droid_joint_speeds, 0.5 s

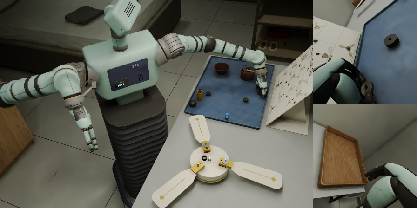R joints 103 83 -61 113 121 -104 88, 471 -239 1231, 0 0 -100, 100 0 0, 81, tips 13 -10 103, 18 89 104, 3 90 105. L joints -31 57 33 65 126 -71 -54, 174 696 804, 0 1 -100, -99 16 0, 11, tips 14 -21 91, 15 -54 92, 6 -37 61. Torso joints 266. Base. Camera 1167 -215 1938, -71 21 -67, 37 92 -10

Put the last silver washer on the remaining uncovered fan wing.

[0.00, 0.00, 0.00, 0.00, 0.00, 0.00, 0.00, 0.00, 0.000, 0.000, 0.000, 0.000, 0.000, 0.000, 0.000, 0.000, 0.000, -0.08, 0.03, 0.05, 0.08, 0.03, -0.01, 0.06, 1.00, -0.002, -0.006, -0.001, 0.000, 0.003, -0.002, 0.000, 0.000, -0.008, 0.000, 0.000, 0.000, 0.000]
